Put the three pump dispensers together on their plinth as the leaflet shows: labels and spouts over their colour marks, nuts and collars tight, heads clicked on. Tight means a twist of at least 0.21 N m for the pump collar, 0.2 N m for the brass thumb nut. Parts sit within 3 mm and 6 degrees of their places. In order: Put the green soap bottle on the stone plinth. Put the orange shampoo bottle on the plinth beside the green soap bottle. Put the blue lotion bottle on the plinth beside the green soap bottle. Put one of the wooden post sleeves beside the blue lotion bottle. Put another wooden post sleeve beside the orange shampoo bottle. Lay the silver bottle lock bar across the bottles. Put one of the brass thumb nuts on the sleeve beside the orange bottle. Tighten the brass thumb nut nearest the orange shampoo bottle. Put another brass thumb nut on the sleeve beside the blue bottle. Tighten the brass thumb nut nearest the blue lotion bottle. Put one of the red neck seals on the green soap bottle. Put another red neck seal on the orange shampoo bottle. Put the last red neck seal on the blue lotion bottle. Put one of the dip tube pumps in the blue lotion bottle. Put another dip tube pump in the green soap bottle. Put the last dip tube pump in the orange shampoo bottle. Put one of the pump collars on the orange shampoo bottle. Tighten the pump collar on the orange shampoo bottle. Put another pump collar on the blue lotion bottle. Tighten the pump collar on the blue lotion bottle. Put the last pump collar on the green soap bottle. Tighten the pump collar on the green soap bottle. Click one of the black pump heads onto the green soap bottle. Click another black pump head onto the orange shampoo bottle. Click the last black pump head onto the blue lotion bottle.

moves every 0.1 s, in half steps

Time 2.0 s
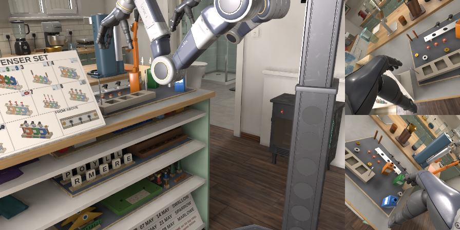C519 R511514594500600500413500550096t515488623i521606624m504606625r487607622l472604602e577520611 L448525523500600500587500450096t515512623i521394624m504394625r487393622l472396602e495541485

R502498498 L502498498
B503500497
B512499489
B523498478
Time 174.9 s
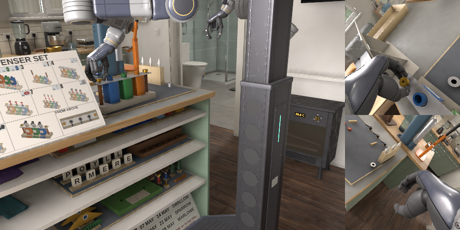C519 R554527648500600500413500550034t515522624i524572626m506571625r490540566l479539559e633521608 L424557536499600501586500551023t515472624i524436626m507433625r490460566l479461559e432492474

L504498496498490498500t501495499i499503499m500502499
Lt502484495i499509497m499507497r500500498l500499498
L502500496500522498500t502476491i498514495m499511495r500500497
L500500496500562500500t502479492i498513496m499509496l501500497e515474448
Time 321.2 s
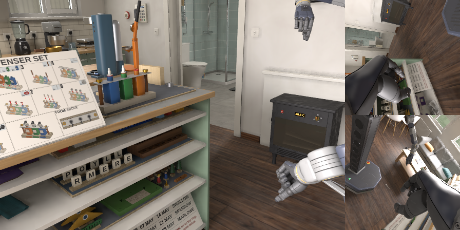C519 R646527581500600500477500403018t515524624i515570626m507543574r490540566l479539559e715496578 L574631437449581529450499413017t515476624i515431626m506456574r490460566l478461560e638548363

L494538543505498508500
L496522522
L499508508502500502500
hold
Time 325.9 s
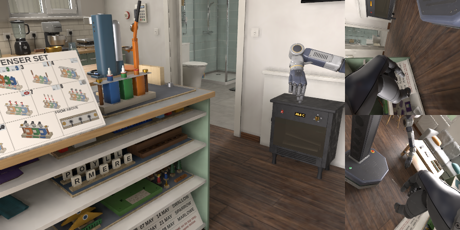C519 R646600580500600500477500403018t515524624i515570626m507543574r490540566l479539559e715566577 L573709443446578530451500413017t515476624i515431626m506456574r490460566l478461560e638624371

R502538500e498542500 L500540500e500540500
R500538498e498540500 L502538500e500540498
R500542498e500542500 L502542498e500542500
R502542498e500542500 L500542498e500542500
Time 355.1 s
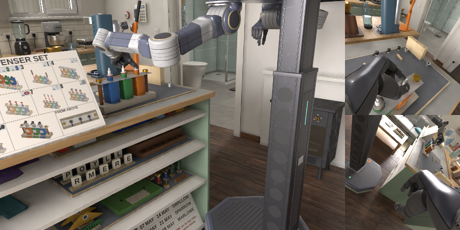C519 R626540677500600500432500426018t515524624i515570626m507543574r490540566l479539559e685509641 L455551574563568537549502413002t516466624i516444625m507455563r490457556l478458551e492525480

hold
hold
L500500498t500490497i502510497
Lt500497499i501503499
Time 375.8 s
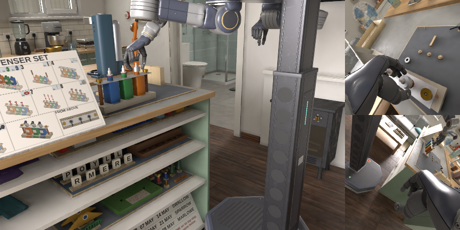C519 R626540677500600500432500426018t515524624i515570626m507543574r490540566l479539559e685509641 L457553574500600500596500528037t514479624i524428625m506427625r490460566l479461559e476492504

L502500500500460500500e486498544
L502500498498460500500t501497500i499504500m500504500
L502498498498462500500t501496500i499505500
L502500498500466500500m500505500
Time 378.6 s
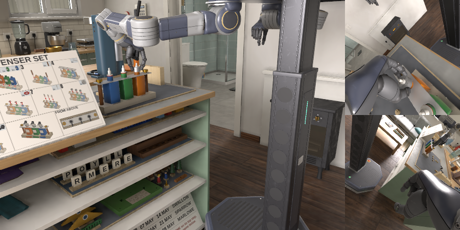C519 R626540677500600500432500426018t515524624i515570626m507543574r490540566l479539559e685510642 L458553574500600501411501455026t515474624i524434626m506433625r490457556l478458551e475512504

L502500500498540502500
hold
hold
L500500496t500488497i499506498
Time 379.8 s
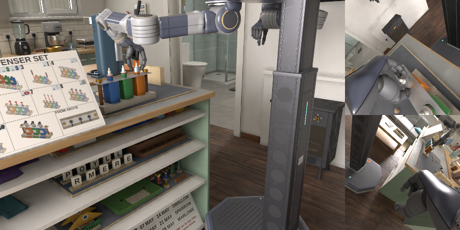C519 R626540678500600500432500426018t515524624i515570626m507543574r490540566l479539559e685509641 L457553574500600499423499436032t515478624i524431625m506431625r490457556l478458551e476510501

L502498498500402502500e542504418
L502498500502402500500t500501500i500497500m500498500r500501502l500501501e547496421
L502500500502400500500r500502506l500502505
L500500498502402502500m500499500r500501505l500501504e546472439
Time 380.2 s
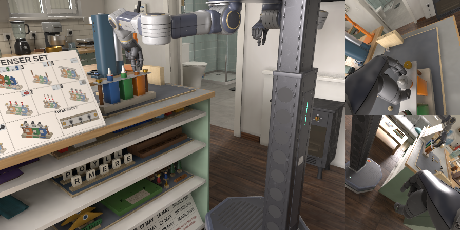C519 R626540677500600500432500426018t515524624i515570626m507543574r490540566l479539559e685510641 L458554574500600499487499401037t514479624i524427625m506428625r490459560l478460554e486510484

L500498498502406502500r500501503l500501503e540444454
L502498498502414502500r500500502l500500502e531420471
L504498500502424500500r500500502
L502498500500428500500r500500502l501500502
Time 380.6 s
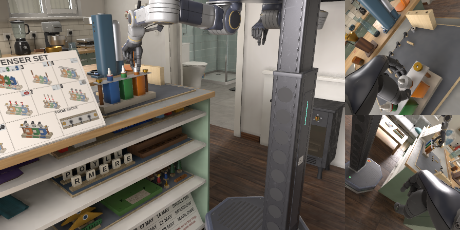C519 R626540677500600500432500426018t515524624i515570626m507543574r490540566l479539559e685509642 L458553574500600499547499412037t514479624i524427625m506427625r490459563l478460557e493495477

L502500498500430500500r500500502e498450516
L502500500500430500500r500500502l501500502e481506516
L500500500500424500500r500500502e464548524
L498498498500412502500
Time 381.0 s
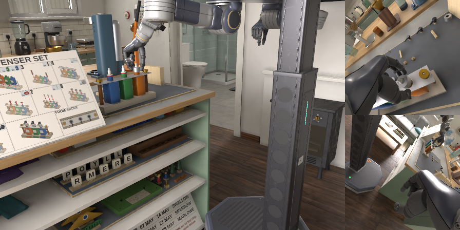C519 R626540677500600500432500426018t515524624i515570626m507543574r490540566l479539559e685509642 L458554574501600499586499449037t514479624i524427625m506427625r490459565l479460559e489494481

L498498498500404502500r500501501l500501501
L500498500500400500500
L500500500500400500500
L502500498498400500500e454500609
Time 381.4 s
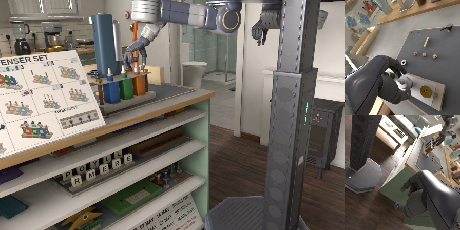C519 R626540678500600500432500426018t515524624i515570626m507543574r490540566l479539559e685510642 L457553575500600501599500511037t514479624i524427625m506427625r490460566l479461560e478494499

L502500496498400498500t501495500i500505500m500505500e468486604
L502498496498400498500e477486595
L502498496498416498500i500505500m500505500e487484576
L502498498498454500500i500501500m500501500
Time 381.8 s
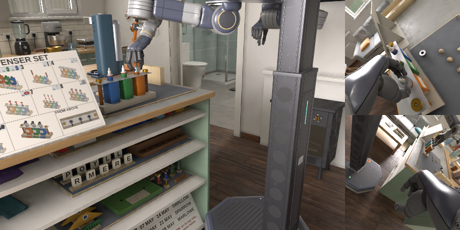C519 R626540678500600500432500426018t515524624i515570626m507543574r490540566l479539559e685509641 L457553575500600500566500575029t515475624i524432626m506432626r490460566l479461560e473491517

Lt501486496i499506498m500507497r500500498l500499498
L504500496500498498500t502475492i498512496m499512495r500500497l501500497
L502500496500516498500t502474491i498513496m499512495l501499497
L500500498500556498500t503476492m499513495r500500497l501499497e504514461
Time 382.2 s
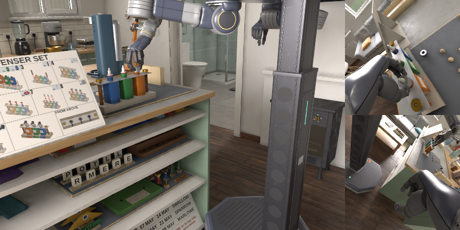C519 R626540678500600500432500426018t515524624i515570626m507543574r490540566l479539559e685510641 L457553575500600500571500570025t515472624i523433625m505433625r490460563l479461557e473491518

L500500498500588500500t502478493i499512497m500512496r500500497
L502500496500600500500t502479493l500500498
L502500498500602500500t501480494i499511498m501510497r500500497l500500498e532522398
L502500498502602500500t500482495i499509498m500509497l500500498
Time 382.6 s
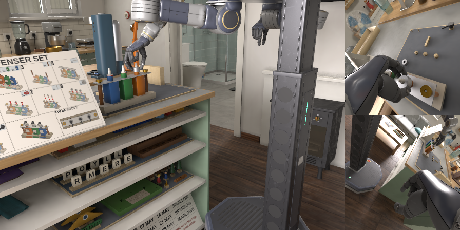C519 R627540677500600500432500426018t515524624i515570626m507543574r490540566l479539559e685509641 L458553575500600499600500503025t516473624i524433625m506433625r490460560l479460554e477494500

L502500498502600500500t500484495i499508498m500508497r500499497l500499498
L502502500502596500500t499486496i499507498m500507498l500499498e556518410
L502502500502592498500t499487497i499506498m500506498
L500500498502586498500t499488497r500499499
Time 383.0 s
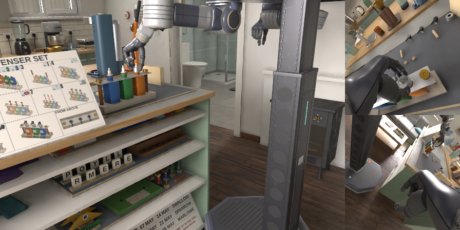C519 R626540677500600500432500426018t515524624i515570626m507543574r490540566l479539559e685510642 L458553575500600499578499437025t515473624i524433625m506433625r490459557l478459552e488498481

L500500498502580500500l500499499
L500500498502578500500t500487497
L502502498502580500500t500486497r499499499
L502502500502580500500t500485496e489534513
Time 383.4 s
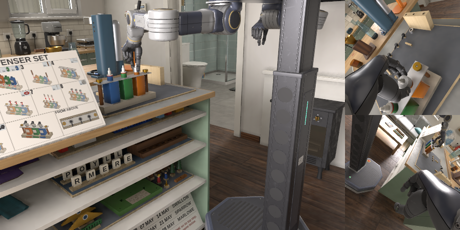C519 R626540677500600500432500426018t515524624i515570626m507543574r490540566l479539559e684510642 L458554574500600500529500404025t515474624i524434625m506433625r490458556l478458551e492507477

L502500500500588500500r499499499
L502500500500598500500e462530546
L502502500500602500500
L502500498500604500500e449510575
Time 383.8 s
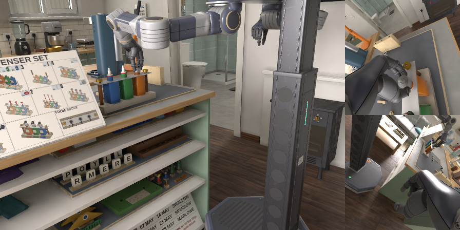C519 R626540677500600500432500426018t515524624i515570626m507543574r490540566l479539559e684510642 L458554575499600500459500409025t515473624i524433625m506433625r489457556l478458551e485513486

L502500498500604500500
L502500498500602500500e453492591
L502500498498570500500
L502500498498528500500
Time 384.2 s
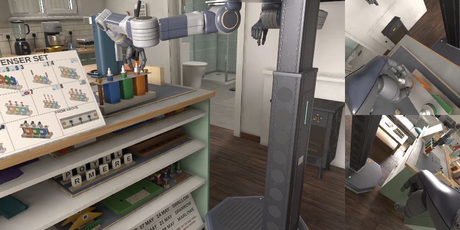C519 R626540678500600500432500426018t515524624i515570626m507543574r490540566l479539559e685509641 L457554575500600501415501448025t515473624i524433625m506433625r489457556l478458551e476512501

hold
hold
hold
L502500500t500488497
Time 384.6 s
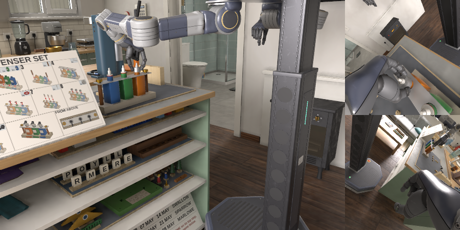C519 R626540677500600500432500426018t515524624i515570626m507543574r490540566l479539559e685509641 L458554575500600501415500448025t515473624i524433625m506433625r489457556l478458551e476512502

L502500500498492500500t500495499i500503499m500503499
L502500498500456500500t500501500i500499500m500499500e518502458
L502500498500416502500t500502500i500498500m500498500
L502500496500398500500t501502500i500496500m500496500e546506417
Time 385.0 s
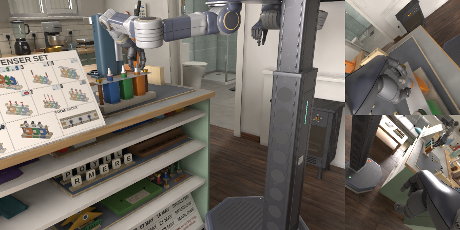C519 R626540677500600500432500426018t515524624i515570626m507543574r490540566l479539559e685510642 L458554575499600499443499418030t514476624i524432625m506432625r489457556l478458551e480513494

L502500496500394500500t501503500i500496500m500496500
L500500498500392500500i500497500e551478427
L500498500502394502500m500498500r500501501l500501501e543444442
L502498500502408502500r501503503l500500503
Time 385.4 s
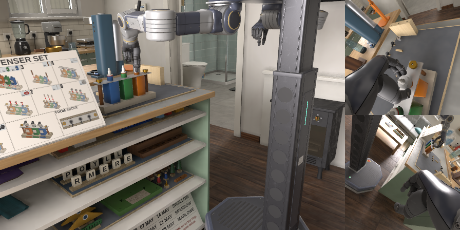C519 R626540677500600500432500426018t515524624i515570626m507543574r490540566l479539559e685510642 L457554574500600499518499402035t515478624i524428625m506428625r490458556l478458551e490507479

L502498498502420502500i500499500r500502506l500501504e521428484
L500500498500426502500t500501500r500501504l501503504
L502500498500428500500r500500503l501502505e497460508
L502500498500426500500r500500502l500500503e481512516
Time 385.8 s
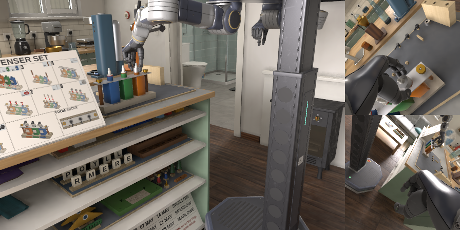C519 R626540677500600500432500426018t515524624i515570626m507543574r490540566l479539559e685510642 L458554574500600499567499426037t515479624i524427625m506428625r490460562l478461557e492494478

L500498498500422500500r500500502l500499503e467524533
L498498498500416500500r500500502l500500502
L498498498500410502500r500500502
L500498498500402502500r500500502e445482592
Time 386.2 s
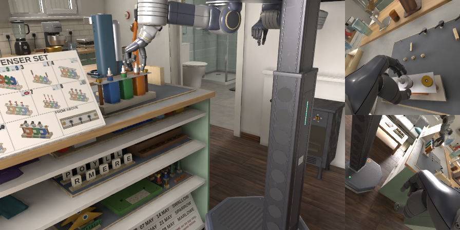C519 R626540677500600500432500426018t515524624i515570626m507543574r490540566l479539559e685510642 L457554574500600500598500481037t515479624i524427625m506428625r490460564l478461559e484496488

L500498498500396500500t500497500i500502500m500503500r500500502
L500500498498392498500t500496500i500504500m500505500l501500500e451488617
L502500498498396498500t500496500e465480612
L502498498496432500500t500496500i500504500m500504500e483478572
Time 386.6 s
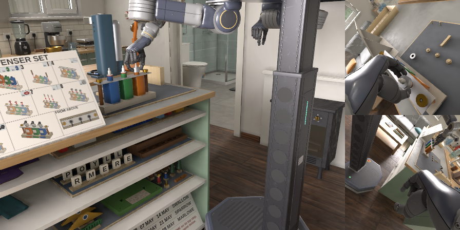C519 R626540678500600500432500426018t515524624i515570626m507543574r490540566l479539559e685509641 L457554575500600501585500553030t515476624i524431625m506432625r490460566l479461559e474493510

L504498496498474500500t500501500i500504500
Lt501491498i499503499m500505498r500500499l500500499
L502500496500504498500t502481495i498507498m500509496r500500497l500500497
L500500498498538498500t502478493i498507498m500509496e505508469
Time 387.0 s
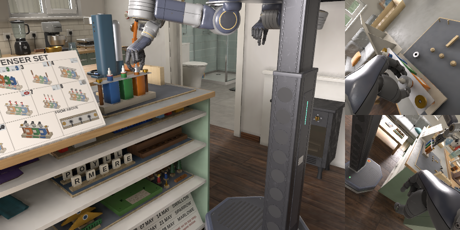C519 R626540677500600500432500426018t515524624i515570626m507543574r490540566l479539559e685510641 L457554574501600500585500553026t516474624i523433625m506434625r490460564l479460558e474492513

L500500498500576500500t502479494i499509498m500510497r500500497
L500500498500596500500t501481495r500500497l501499498e533500404
L502500498500600500500t501479494i499511497m500511496l501499498
L502500498502600500500t501478493r500500497l501499498e554510396
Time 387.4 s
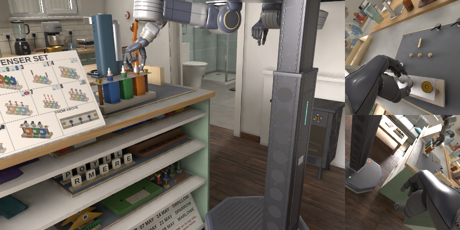C519 R627540677500600500432500426018t515524624i515570626m507543574r490540566l479539559e685509641 L457554574500600499599500485025t516473624i524433625m506434625r490460561l479460555e480493495

L502500498502600500500t500480494r500499497l500500498
L502500500502592500500t500482495i499509498m500509497l500500498e552500433
L500500500502582498500t500483495i499508498r500499498l500500498e542462460
L500500500502574498500t500484495i499507498m500508497r500499498l500499498e532456477
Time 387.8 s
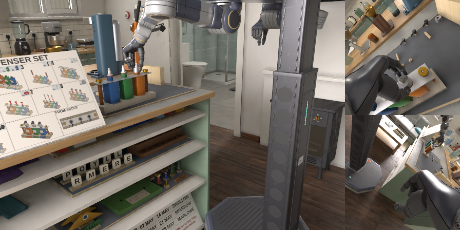C519 R626540677500600500432500426018t515524624i515570626m507543574r490540566l479539559e685509642 L457554574500600499574499432025t516473624i524433625m506434625r490459558l479459553e491491480

L500500498502570500500t500485496
L500500498502570500500t500486497i499506499m500507498r500499499
L502500498502572498500t499486496r499499499l500499499e491568493
L502500498500580500500
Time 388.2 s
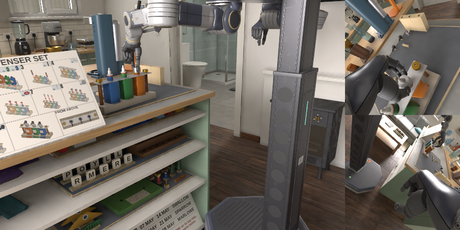C519 R626540677500600500432500426018t515524624i515570626m507543574r490540566l479539559e684509642 L457554574500600499522499403025t515473624i524433625m506433625r490458556l478458551e492497477

L502502498500588500500r499499499
L502502500500594500500t500487496e460550546
L502500500500598500500t500488497i499506498
L502500498500600500500r500499500e451514573
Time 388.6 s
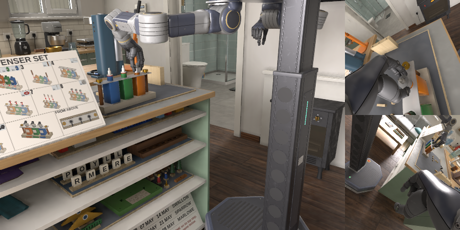C519 R626540677500600500432500426018t515524624i515570626m507543574r490540566l479539559e685509642 L457554575500600500454500411025t515474624i524433625m506433625r489458556l478458551e484509486

L502500498500602500500
L502500498500602502500t501486496e454494591
L502500498500594500500t501485496
L502500498498558500500
